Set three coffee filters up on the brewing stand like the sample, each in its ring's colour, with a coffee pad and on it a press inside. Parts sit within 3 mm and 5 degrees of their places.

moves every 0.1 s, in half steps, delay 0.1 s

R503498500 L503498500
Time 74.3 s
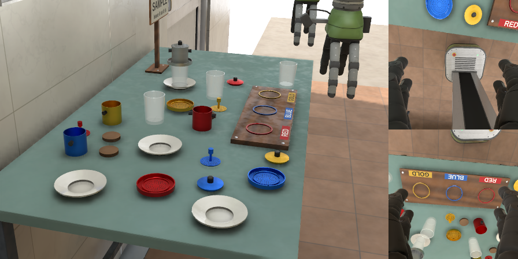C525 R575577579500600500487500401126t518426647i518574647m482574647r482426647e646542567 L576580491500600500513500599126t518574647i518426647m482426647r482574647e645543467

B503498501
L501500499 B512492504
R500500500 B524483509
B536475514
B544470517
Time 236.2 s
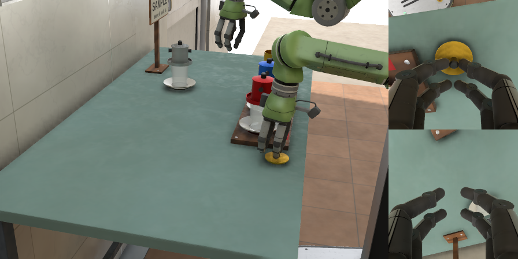C525 R530601643490599507441500419022t518481647i518519647m482519646r482481647e601562603 L549632512490599504461500408011t518514646i518487645m482491645r482510645e631570494

R525504534 L501472501i500503499m500500499r500501500
R542506557 L503452503i500504499r500499500
R558506575 L504428510
R569506586 L508410520
R575506592 L510400533t500496499i500505498m500502500r500499499
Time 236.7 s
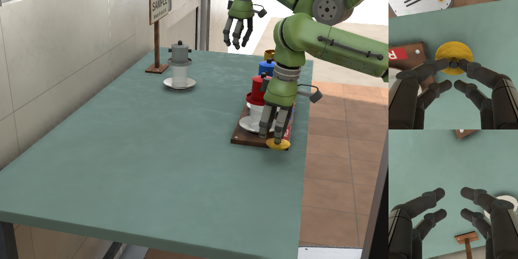C525 R539603656490599507441500419022t518481647i518519647m482519646r482481647e603563605 L549620513489599504461500408011t518514646i518487646m482491644r482509645e631570494

R578506592 L513398541t500495499i500506498m500503500r500498499
R580506584 L514402554i500507498r500497499
R586504572 L517410565t500494498i500508497m500504499r500497499
R589500547501500499500 L517420576i500509496m500504498r500496498
R590496509 L518430586t500494497
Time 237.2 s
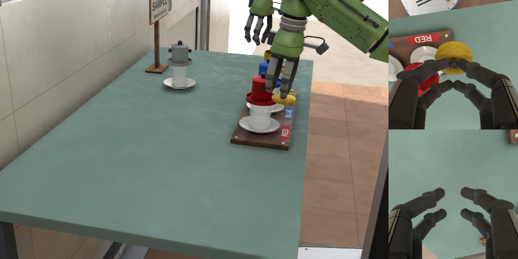C525 R560604677490599507441499419022t518481647i518519647m482519646r482481647e605562609 L552596526489599504461499408010t518513646i518487646m482493644r482507644e624566492

R586492473 L520440593t500492497i500510496m500504498r500495498
R579488446 L520452599i500510497m500504499r500496499
R561486442 L520464602
R537486455 L518472606
R518490476 L515482612
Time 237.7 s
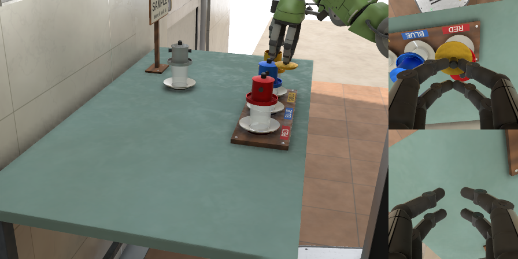C525 R578602670490599507441500419022t518481647i518519647m482519646r482481647e613562597 L557584548489599503461499408009t518513646i518487646m482494644r482507644e611557497

R507496490 L512492615
L510502615
L508506613
L507508612
L507510612
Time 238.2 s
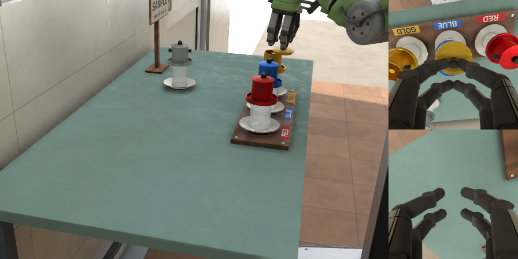C525 R580601667491599507441500419022t518481647i518519647m482519646r482481647e614561594 L559583577489599503461498408009t518513646i518487646m482494644r482507644e600554515

L505512610
L503514610
L500514605
L498516595
L498516572
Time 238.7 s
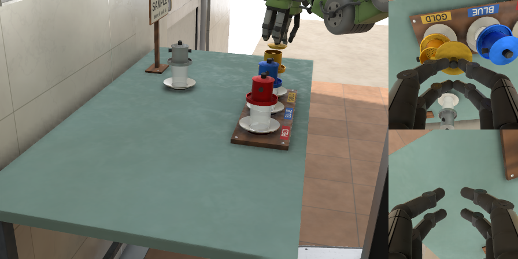C525 R580601667491599507441500419022t518481647i518519647m482519646r482481647e614561594 L560586605490599503461498408009t518513646i518487646m482494644r482507644e594554538

L500516545
L500514520
hold
L501500499t500495498i500509497m500502499r500497499
Lt500497499i500506498m500499500r500501500
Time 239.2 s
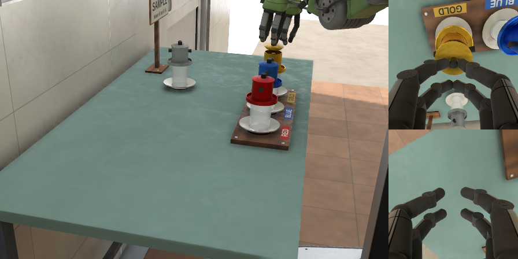C525 R580601667491599507441500419022t518481647i518519647m482519646r482481647e614561594 L560590617490599504461499408009t518513646i518487646m482494644r482507644e592553546

Li500505498
L501502499503500500500
L503508497
L501514496
L501516496
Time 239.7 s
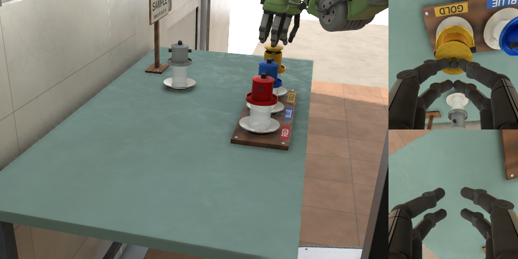C525 R580601667491599507441500419022t518481647i518519647m482519646r482481647e614561594 L560591617490599505461501408010t518513647i518487646m482493644r482508644e592554545

L500516497
L501510499
L501506499
hold
hold
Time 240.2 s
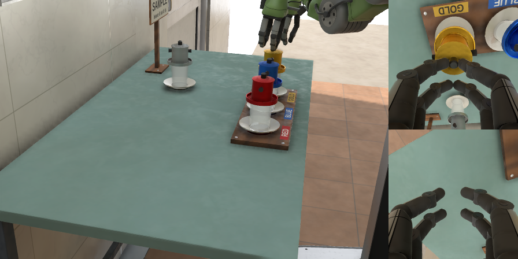C525 R580601667491599507441500419022t518481647i518519647m482519646r482481647e614561594 L560594617490599505461501408010t518513647i518487646m482493644r482508644e592555545

Lt500497499i500504499
Lt500499500i500501500
Lt500501500i500499500m500499500r500501500
Lt500502500i500499500m500498500r500502500
Lt500502500i500498500m500497500r500503500
Lt500503500i500497500m500497500r500503500
Lt500505500i500495500m500496500r500504500
Lt500505500i500495500
Lt500504500i500495500
Lt500501500
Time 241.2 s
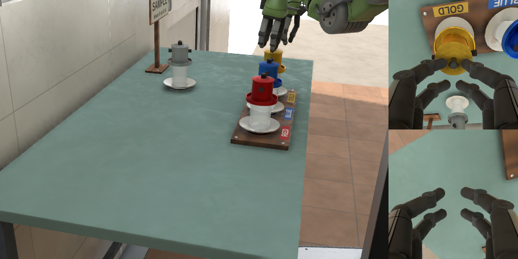C525 R580601667491599507441500419022t518481647i518519647m482519646r482481647e614561594 L560594617490599505461501408021t518519647i518483646m482488644r482512644e592555545

Lt500499500i500499500
Li500501500m500497501r500503501
L503496497m500495501r500504501
L503486497m500495502r500504502
L503474494r500503501
L507470479i500500501m500498501r500502501
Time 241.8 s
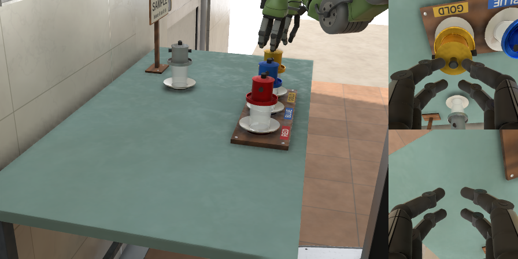C525 R580601667491599507441500419022t518481647i518519647m482519646r482481647e614561594 L560594617490599505461501408023t518519646i518481646m482484645r482516645e592555545

L514472458
L523484429m500499500
L530494405r500501500
L533506391
L534510387
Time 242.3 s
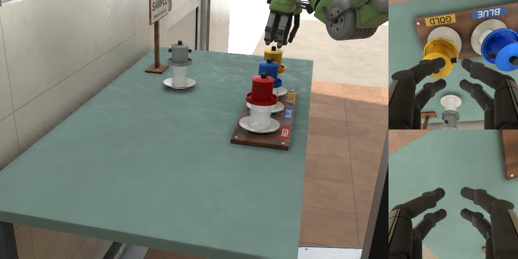C525 R580601667491599507441500419022t518481647i518519647m482519646r482481647e614561594 L563588607489599506461501408023t518519646i518481647m482482646r482518646e596558534

L534516387497500500500
L536518388
L536520388
L536520388
L534522387
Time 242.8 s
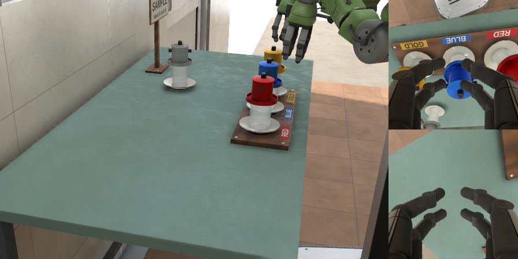C525 R580601667491599507441500419022t518481647i518519647m482519646r482481647e614561594 L572592576489599506461501408023t518519647i518481647m482481646r482519646e606564508

L534524387
L534524387
L534524387
L531522395497500500500
L528522410
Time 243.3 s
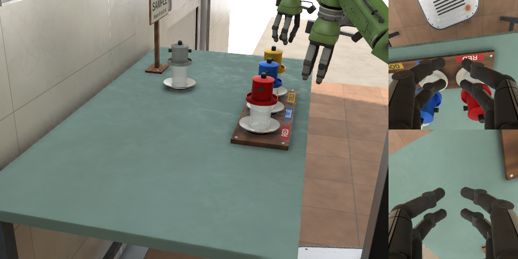C525 R580601667491599507441500419022t518481647i518519647m482519646r482481647e614561594 L581597547489599506461501408023t518519647i518481647m482481646r482519646e619567481

L521520434
L513516459
L507510482
hold
hold
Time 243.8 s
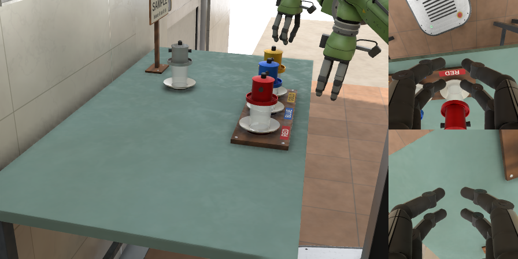C525 R581601667491599507441500419022t518481647i518519647m482519646r482481647e614561594 L585601532489599505461501408023t518519646i518481647m482481646r482519646e628564466

hold
hold
hold
L499502499
hold
Le504460493
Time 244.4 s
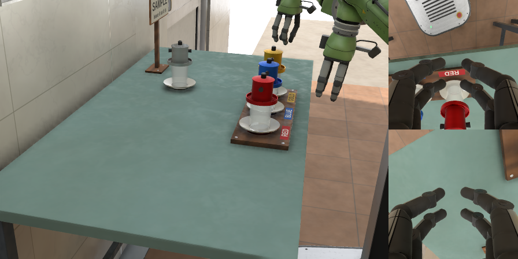C525 R581601667491599507441500419022t518481647i518519647m482519646r482481647e614561594 L585602532489599505461500408023t518519647i518481647m482481646r482519646e628564466

Le504460493
Le504460493
hold
hold
hold
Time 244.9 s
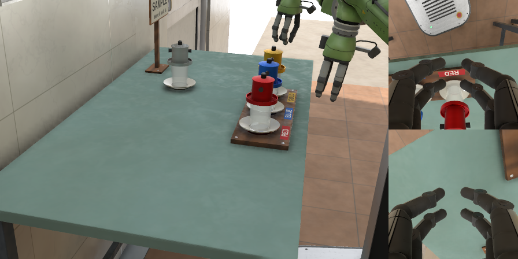C525 R580601667491599507441500419022t518481647i518519647m482519646r482481647e614561594 L585602532489599505461500408023t518519647i518481647m482481646r482519646e628564466

hold
hold
hold
hold
hold
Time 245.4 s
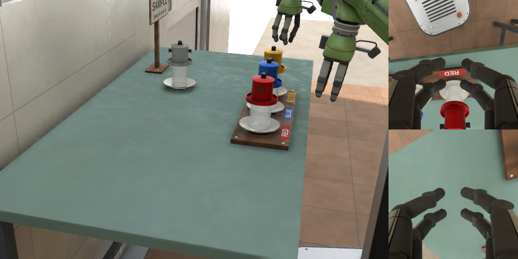C525 R581601667491599507441500419022t518481647i518519647m482519646r482481647e614561594 L585602532489599505461500408023t518519647i518481647m482481646r482519646e628564466

done
